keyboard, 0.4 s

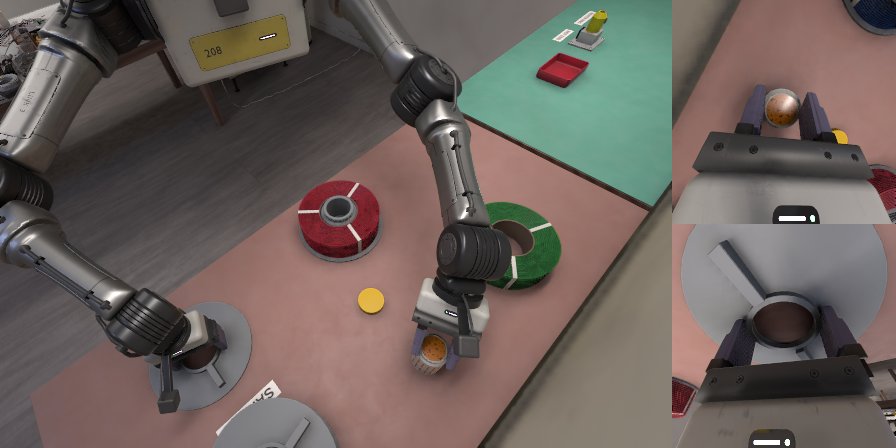R -314 616 146, 0 100 0, -92 0 -40, 81. L 114 536 121, -25 80 -55, -91 0 40, 43. Base. Camera 632, -6 82 57, 100 8 0

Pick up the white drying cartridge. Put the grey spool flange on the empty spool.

R> d22 r41 w22 q10 x11 L> x6
